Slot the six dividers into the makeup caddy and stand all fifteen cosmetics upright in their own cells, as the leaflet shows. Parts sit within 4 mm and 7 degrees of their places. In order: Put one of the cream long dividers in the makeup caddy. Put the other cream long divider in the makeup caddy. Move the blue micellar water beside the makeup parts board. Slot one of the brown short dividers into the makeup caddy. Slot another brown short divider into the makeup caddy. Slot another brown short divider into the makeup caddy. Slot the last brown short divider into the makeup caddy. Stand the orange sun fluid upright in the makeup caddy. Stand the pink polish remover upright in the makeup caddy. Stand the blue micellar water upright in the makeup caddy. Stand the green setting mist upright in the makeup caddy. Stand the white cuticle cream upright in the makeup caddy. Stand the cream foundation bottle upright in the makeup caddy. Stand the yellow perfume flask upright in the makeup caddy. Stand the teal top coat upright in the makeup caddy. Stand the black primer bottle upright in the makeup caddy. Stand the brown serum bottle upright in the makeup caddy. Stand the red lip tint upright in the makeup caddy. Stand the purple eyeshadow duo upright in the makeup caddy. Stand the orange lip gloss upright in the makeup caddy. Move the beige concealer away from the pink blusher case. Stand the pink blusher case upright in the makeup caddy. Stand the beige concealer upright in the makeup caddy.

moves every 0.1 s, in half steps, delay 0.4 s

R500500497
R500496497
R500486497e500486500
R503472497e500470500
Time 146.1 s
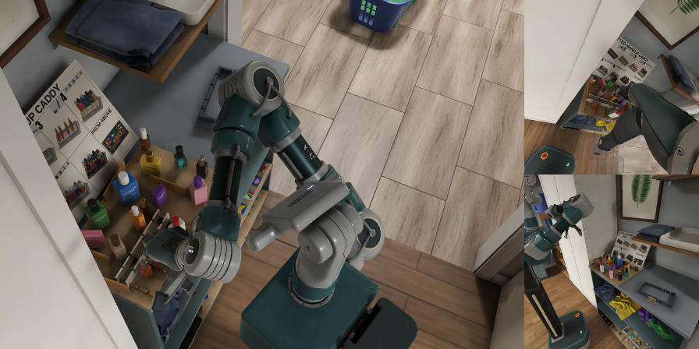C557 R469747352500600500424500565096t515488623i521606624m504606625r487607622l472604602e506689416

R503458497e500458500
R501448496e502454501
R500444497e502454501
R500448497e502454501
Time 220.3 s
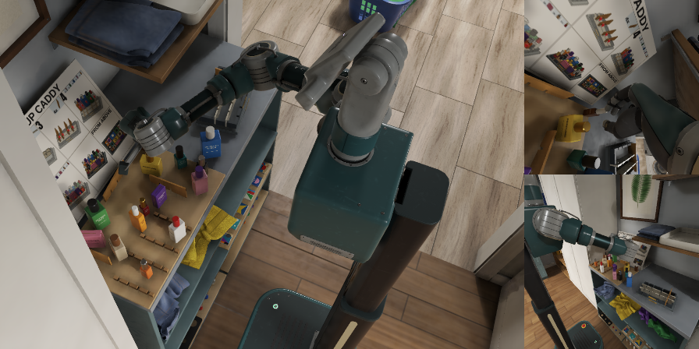C557 R434796464515590540419488557016t515531624i524562626m506562625r490540566l478539559e512743479

R486540488504488502500
R498524494
R500508497500498500500
hold
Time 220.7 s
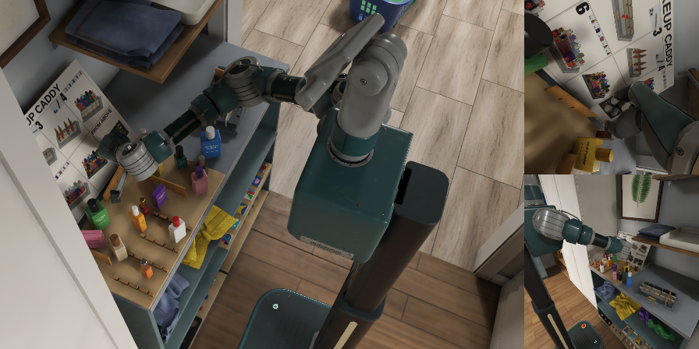C557 R423806457510586549409487540016t515531624i524562626m506562625r490540566l478539559e506745472

hold
hold
hold
hold
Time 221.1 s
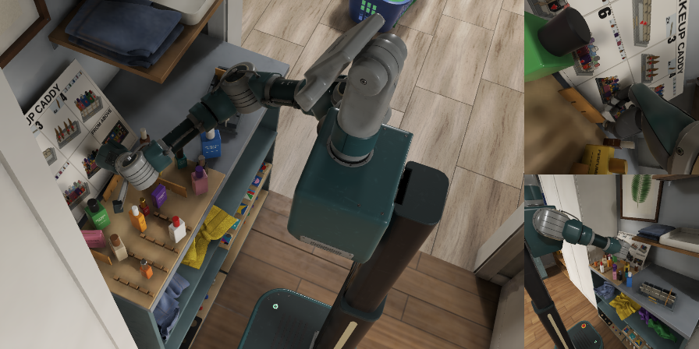C557 R421812456507585552407486534016t515531624i524562626m506562625r490540566l478539559e505747469

R504508499
R504520499501502502500
R503530498
R502532496
R502524496
R502512499
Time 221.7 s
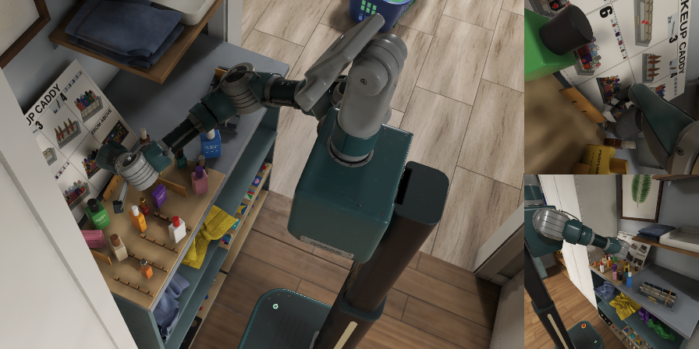C557 R421814456507585552407486535016t515531624i524562626m506562625r490540566l478539559e505748469

hold
hold
hold
Rt500505500i500494500m500495500
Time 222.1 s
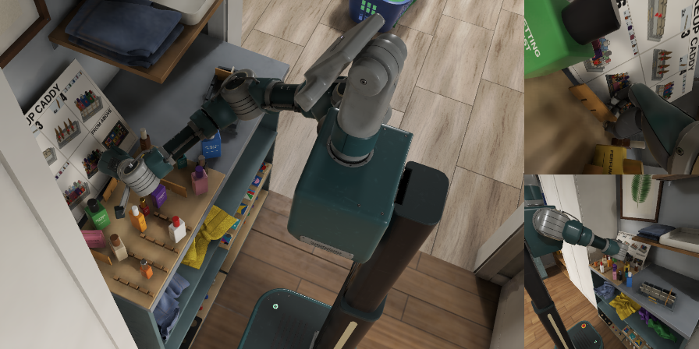C557 R421819456507585552407486535016t515531624i524562626m506562625r490540566l478539559e505750467

hold
Rt500505500i500494500m500495500
Rt500505500i500493500m500495500
Rt500505500i500494500m500495500
Rt500505500m500495500
Rt500503499i499497499m500499499
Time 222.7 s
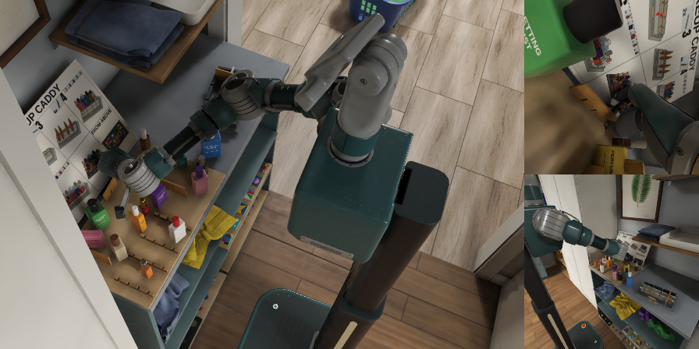C557 R421819456507585552407486535009t515535625i524558626m506559625r490540566l478539559e505750467

R502498496t501507497i498496498m500498498r500500498l501500498
R502494496r500500497
R500486497t501509497i499494498m500495498l501500497
R502480499t501508498r500500497
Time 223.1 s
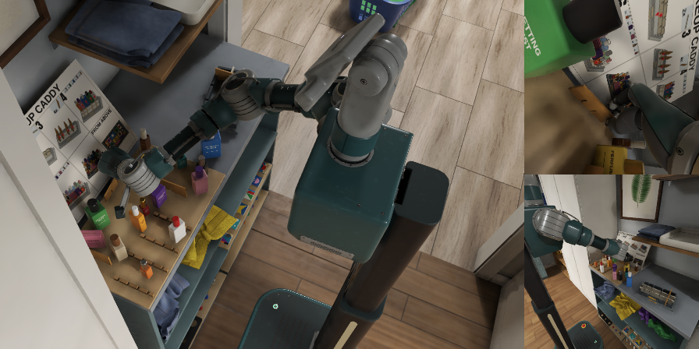C557 R421819456507585552407486535001t515538625i525553626m506554626r490540566l478539559e505750467

R502478499r500500497l500500498
R500482497
R499488496i499496499m499496499r500501498l500501498
hold
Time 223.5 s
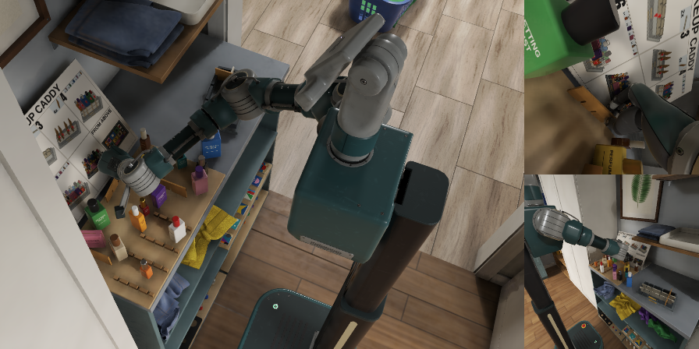C557 R421818456507585552407486535000t515538624i524553626m507554625r490540563l479539557e505750467

hold
hold
R503484498
R504464499e499480516
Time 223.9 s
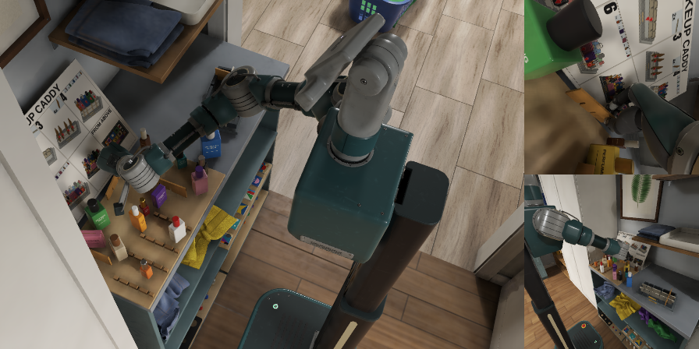C557 R421814456507585552407486535000t515538625i525552626m507554626r490541560l479540554e505748468

R510440497500496500500e503470528
R519426499500492500500e511466539
R535412497500486500500e524462554
R552408497499480498500e537458565
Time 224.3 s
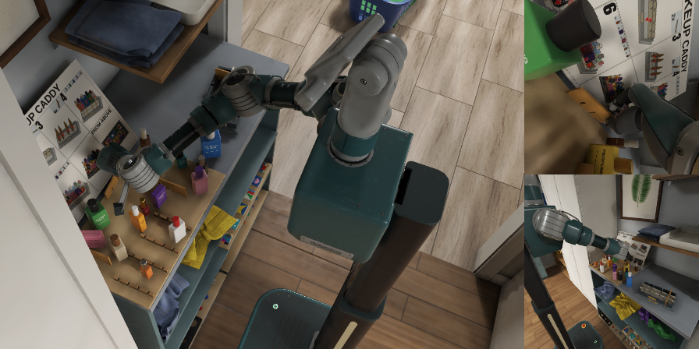C557 R421813456507585552407486535000t515538625i525551626m506554626r490541560l479540554e506748469

R570416498499474498500e554458572
R583430499499468498500e571458574
R590446501500464497500
R588458505500462497500
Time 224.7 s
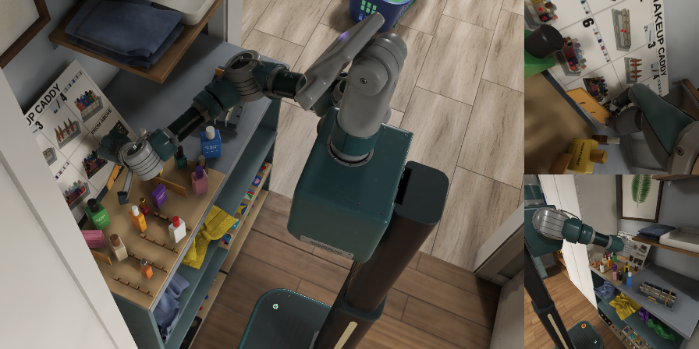C557 R425799456503585552406486530000t515538625i525551626m506554626r490541560l479540554e508741477

R583470509500462497500
R580476511499462498500t502509498m500496498r500501499
R576484516499462498500
R574490523499462498500
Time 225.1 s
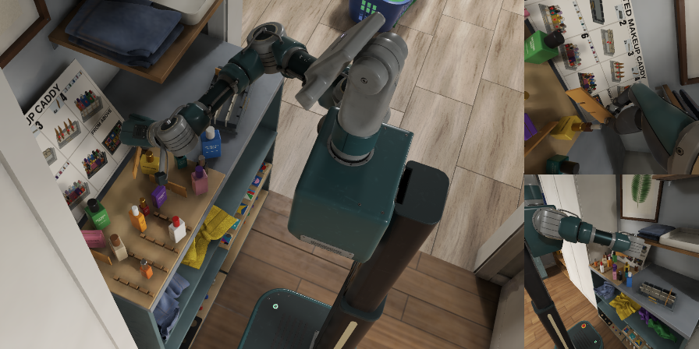C557 R440784456493586551401486509000t515538625i525551626m506554626r490541560l479540554e522733492

R566494529499462498500
R560496535499462498500
R554496540500462497500
R548500546500462497500
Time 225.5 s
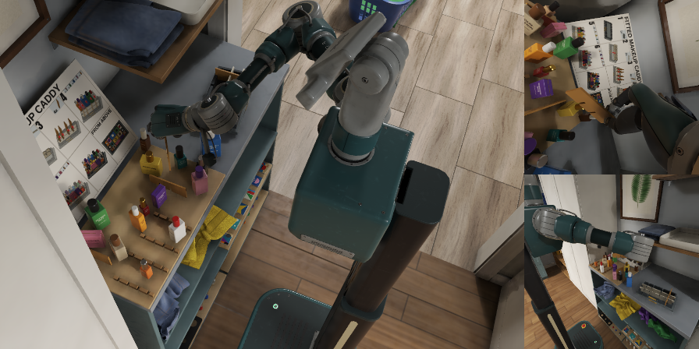C557 R458778460478586546403487478000t515538625i525552626m507553626r490542559l479540554e550723505

R541502549499464498500
R533500553499466498500
R525500548499472498500
R516502543500478500500
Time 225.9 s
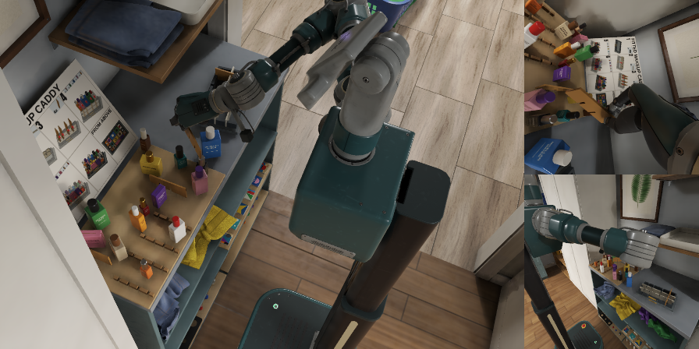C557 R469777467469586540411489456000t515538625i525552626m507553626r490542559l479540554e567715507

R511504536500480500500
R512504533500480500500
R511506536500480500500
R511510539502480499500
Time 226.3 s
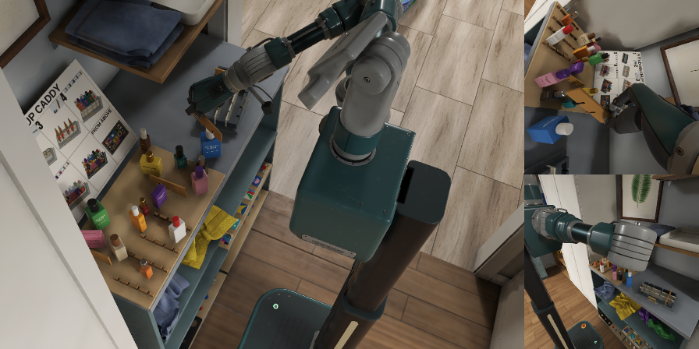C557 R476778477462587531424490436000t515538625i525552626m507553626r490542559l479540554e582707505

R508510539500480497500
R507514544499476498500
R508524559500470500500
R507538574500466500500
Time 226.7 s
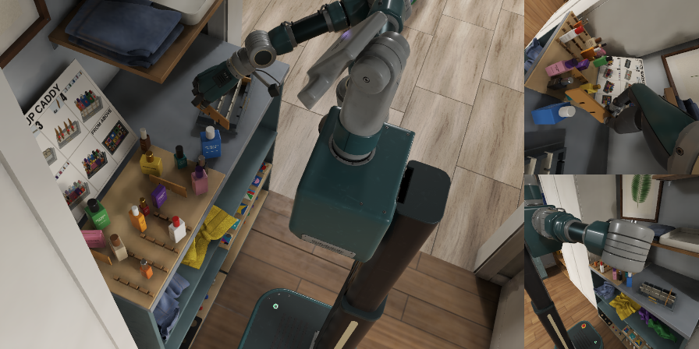C557 R478779486458587525434489426000t515538625i525552626m507553626r490542559l479540554e586706504

R506556577500466500500
R503570569500470500500e431526513
R502578550501478502500e434534508
R501572532503486500500e450542502
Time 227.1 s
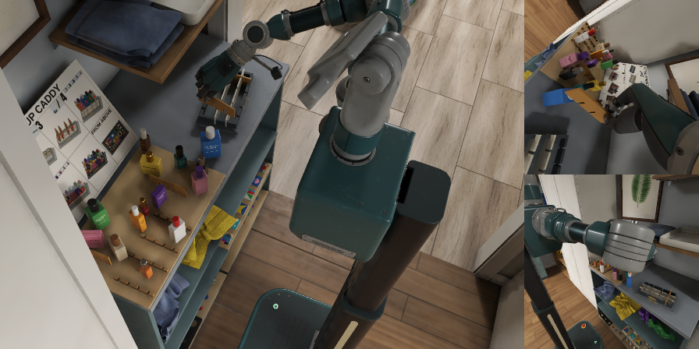C557 R480782496455588518447490416000t515538625i525552626m507553626r490542559l479540554e585707505

R505562511e469542498
R504542502502498499500e480532497
R503520498
hold
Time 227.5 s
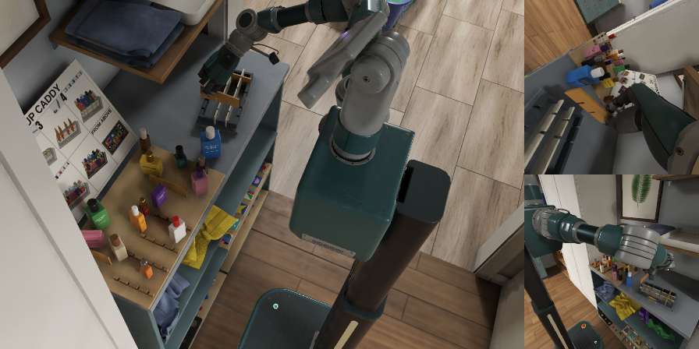C557 R480796511452587507466489407000t515538625i525552626m507553626r490542559l479540554e572712507

R500498497
hold
hold
hold
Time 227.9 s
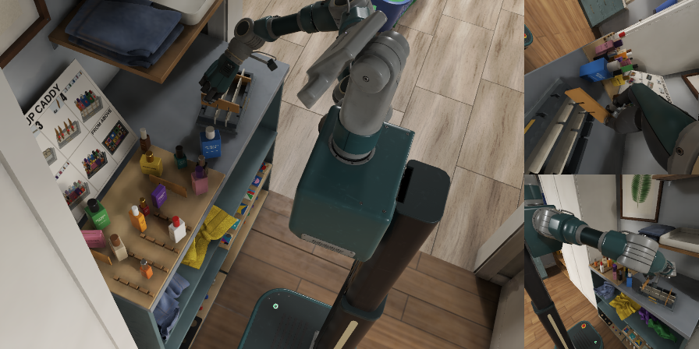C557 R481806513453588506469490405000t515538625i525552626m507553626r490542559l479540554e568718506

hold
hold
R500500500502498499500
R498502501502496496500
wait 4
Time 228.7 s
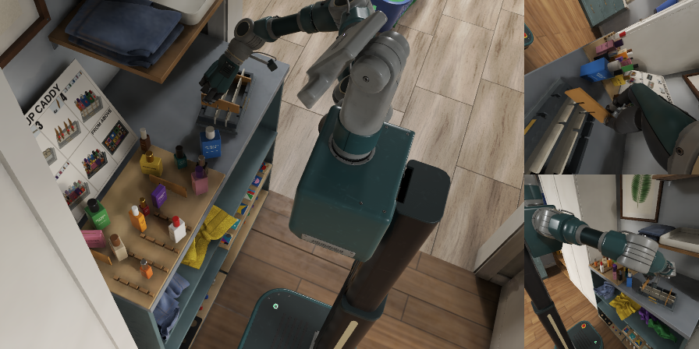C557 R481806513453588506469490405000t515538625i525552626m507553626r490542559l479540554e568718506

hold
hold
Re503510498
R503500498
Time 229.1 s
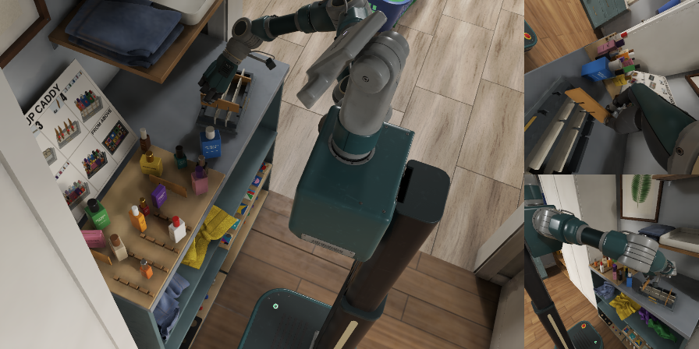C557 R480807513454589506470491405000t515538625i525552626m507553626r490542559l479540554e567719506

R505502496
R503506498
R500510497e499516496
R500512497
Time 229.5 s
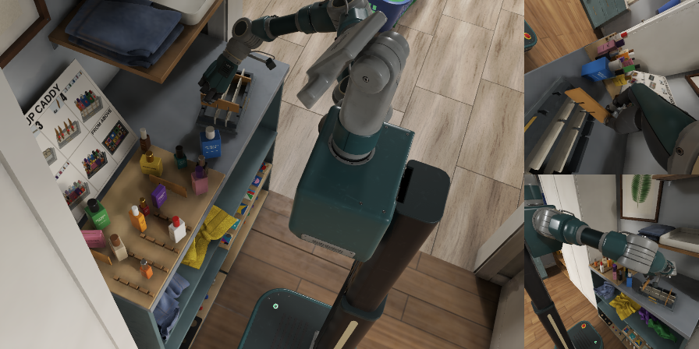C557 R480807513454589506471491405000t515538625i525552626m507553626r490542559l479540554e567719506

R500512497
R499510496
R502510496e499516496
R503510498e499518496
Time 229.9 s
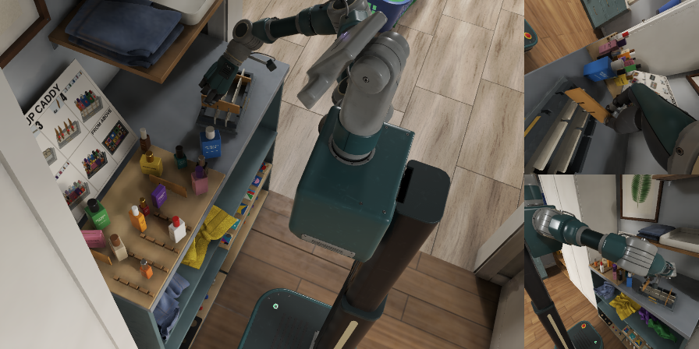C557 R481809513454589506470491405000t515538625i525552626m507553626r490542559l479540554e568721506

R503512498e495516496
R500512497e496516495
R499516496
R500520497
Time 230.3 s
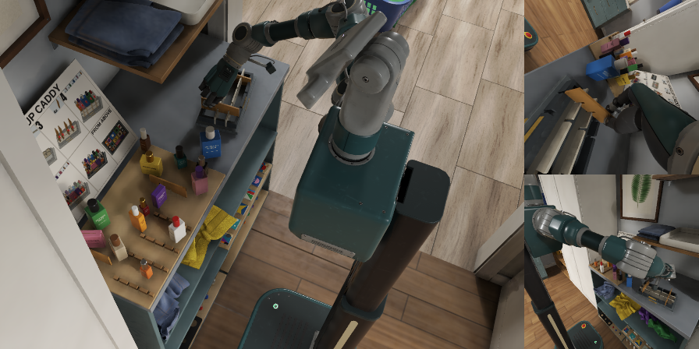C557 R481811513454589506470491405000t515538625i525552626m507553626r490542559l479540554e567723505

R500516497
R502510496e496516495
R500504497e499514496
hold
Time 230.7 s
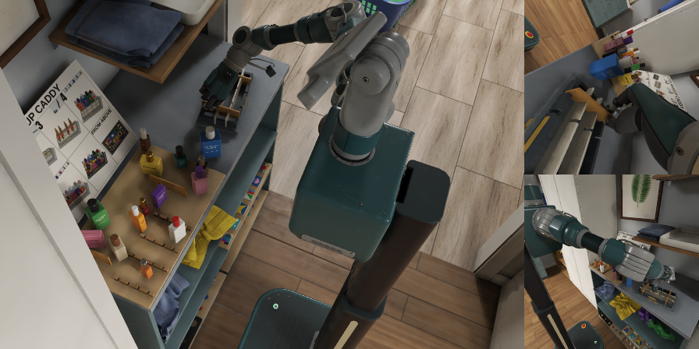C557 R481815513454589506471491405000t515538625i525552626m507553626r490542559l479540554e567727505

hold
hold
hold
Rt501507498i499497499m500497499
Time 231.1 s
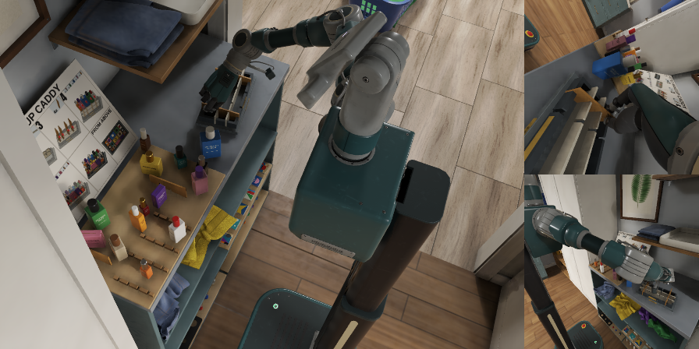C557 R481817513454589506471491405000t515538625i525552626m507553626r490542559l479540554e566729504

R500498497t500502500i500499500m500499500
R500496497t500499500i500501500m500501500e502508496
R502492496t500499500i500501500m500501500e505508496
R504480495t500498499i500502500m500502499
R503460493t500498500i501507502m500503500
R501440484500502497500t500496499i500509500m500506500r500500501l500500501
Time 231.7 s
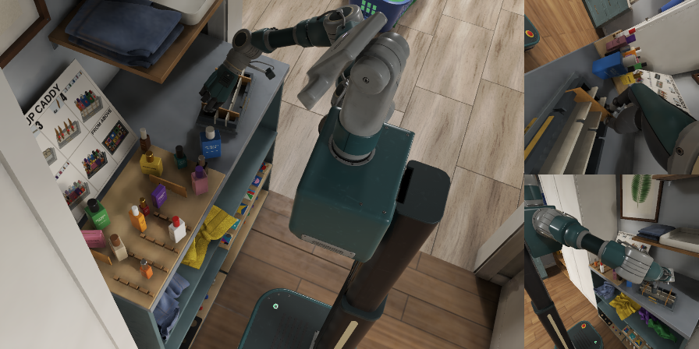C557 R481817513454589506471491405001t515537625i525552626m507554626r490542559l479540554e566729504

R500424473t500493499i500514499m500508500r500500502l500500502
R502418452499500496500t500496499i499509499m500505500r500501503
R503420433497500492500t500499500i500504500r500501503
R502430417497500490500r500500502l500500502
